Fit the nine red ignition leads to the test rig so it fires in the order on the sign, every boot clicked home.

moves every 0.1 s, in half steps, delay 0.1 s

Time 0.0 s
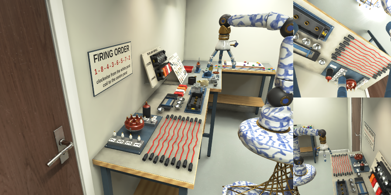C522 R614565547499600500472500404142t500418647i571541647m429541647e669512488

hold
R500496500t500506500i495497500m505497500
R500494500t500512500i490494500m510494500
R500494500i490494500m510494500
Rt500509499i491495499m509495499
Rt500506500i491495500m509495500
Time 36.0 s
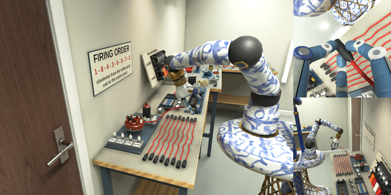C522 R553599462544590498410544505016t500482648i514507647m487506647e574524400

R467448514503460490500
R467448514503460490500e499504498
R465448513505460491500e491520487
R466448511505460491500e487530480
R468448512505460489500e488526484
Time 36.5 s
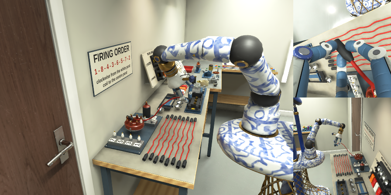C522 R544585466548586517417551476016t500482648i514507647m487506647e574524400

R468448512503460490500t500498499i497500499m502500499e489524487
R467448514503460490500t500497498i496500499m503501499e487528486
R468450512505460491500t500497497i494500498m505501498e486532484
R470450512505462491500i492499496m509500497e487532486
R469448514505462491500i489498495m511500496e486528490
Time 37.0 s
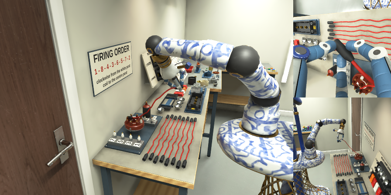C522 R536571470545581537435558451019t500480646i514508648m485507648e570531396

R468448516507460491500t500501501i488497494m513499495e488526492
R465448519507460491500e487526494
R464446523510460494500e487526496
R463446529511462497500e486522498
R461446528511462497500e485522502
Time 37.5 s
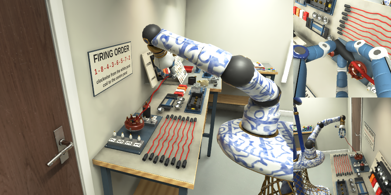C522 R527557475534576556460565436018t500480646i514508647m486508647e567538394

R460444530513462498500e484520504
R461444535513460499500e491510504
R461444535513460499500
R462444533513462499500
R462444533515462500500
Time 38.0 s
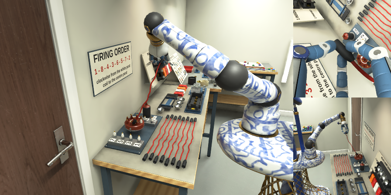C522 R516543483513568572484573433018t500480646i514508647m486508647e564541396

R462444533515460500500
R462444533513460499500
R461444535513460499500
R461446535513462499500e510470515
R464450531512464501500e506478516
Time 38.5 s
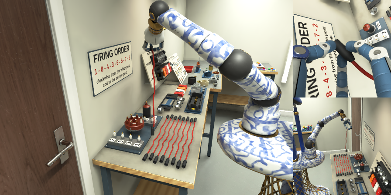C522 R505528492488560579507580441018t500480646i514508647m486508647e567533399

R467454528510468501500e508478517
R475466522508476500500
R485478515506484502500
R492490506502490501500
R498496501
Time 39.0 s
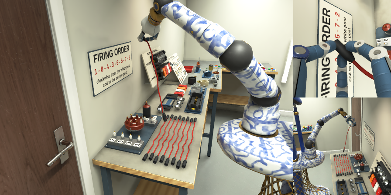C522 R497518499469553579520585451018t500480646i514508647m486508647e569527403

hold
hold
hold
hold
hold
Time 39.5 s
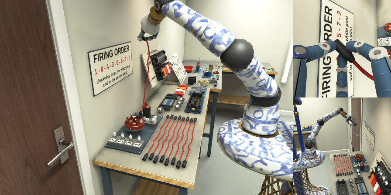C522 R497517499467553578521585451018t500480646i514508647m486508647e569526403

hold
hold
hold
hold
hold
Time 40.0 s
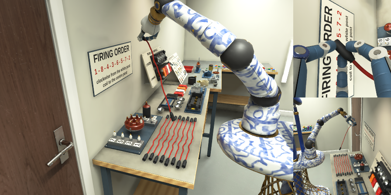C522 R497517499467553578521585451018t500480646i514508647m486508647e569526403

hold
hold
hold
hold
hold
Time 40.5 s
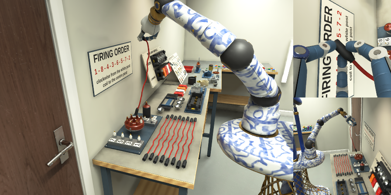C522 R497517499467553578521585451018t500480646i514508647m486508647e569526403

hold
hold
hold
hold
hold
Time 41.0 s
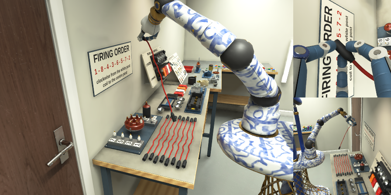C522 R497517499467553578521585451018t500480646i514508647m486508647e569526403

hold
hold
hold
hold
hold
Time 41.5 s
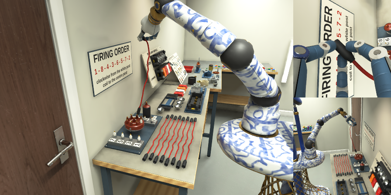C522 R497517499467553578521585451018t500480646i514508647m486508647e569526403

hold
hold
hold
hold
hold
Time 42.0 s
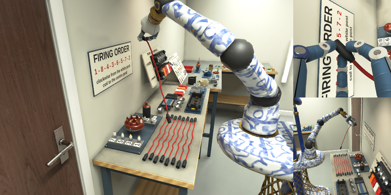C522 R497517499467553578521585451018t500480646i514508647m486508647e569526403

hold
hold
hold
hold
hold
